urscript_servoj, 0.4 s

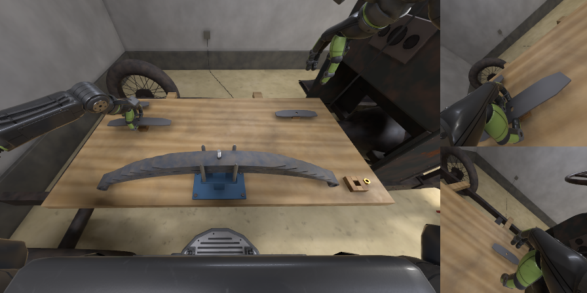R joints 113 57 -82 98 83 -86 40, 519 -279 269, -1 0 -100, 100 2 -1, 65, tips 15 7 124, 24 87 126, 6 87 125, -10 40 66, -22 39 59. L joints 89 64 -95 97 65 -55 42, 558 340 36, 0 0 -100, -100 0 0, 23, tips 16 -22 107, 16 -74 108, 6 -45 63, -10 -43 56, -22 -42 51. Torso joints 306. Base. Head 0 52. Camera 97 0 467, 61 0 -79, 0 -100 0
servoj([1.9685, 0.9863, -1.4391, 1.7029, 1.4410, -1.5095, 0.6954]) # right
rq_move(83) # right
set_thumb([0.015, 0.007, 0.124]) # right
set_index([0.024, 0.087, 0.126]) # right
set_middle([0.006, 0.087, 0.125]) # right
set_ring([-0.010, 0.040, 0.066]) # right
set_little([-0.022, 0.039, 0.059]) # right
servoj([1.5580, 1.1207, -1.6561, 1.6936, 1.1364, -0.9522, 0.7300]) # left
rq_move(194) # left
set_thumb([0.016, -0.022, 0.107]) # left
set_index([0.016, -0.074, 0.108]) # left
set_middle([0.006, -0.045, 0.063]) # left
set_ring([-0.010, -0.043, 0.056]) # left
set_little([-0.022, -0.042, 0.051]) # left
set_torso([0.306])
set_base([0.000, 0.000, 0.0000])
set_head([-0.0036, 0.9080])

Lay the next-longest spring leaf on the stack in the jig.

servoj([1.9388, 0.9509, -1.4188, 1.3926, 1.4367, -1.4633, 0.4200]) # right
rq_move(84) # right
set_middle([0.006, 0.088, 0.125]) # right
set_ring([-0.010, 0.041, 0.065]) # right
set_little([-0.021, 0.039, 0.059]) # right
servoj([1.5603, 1.1221, -1.6547, 1.6958, 1.1381, -0.9553, 0.7292]) # left
rq_move(235) # left
set_thumb([0.018, -0.040, 0.100]) # left
set_index([0.019, -0.056, 0.099]) # left
set_ring([-0.010, -0.044, 0.056]) # left
set_little([-0.022, -0.042, 0.050]) # left
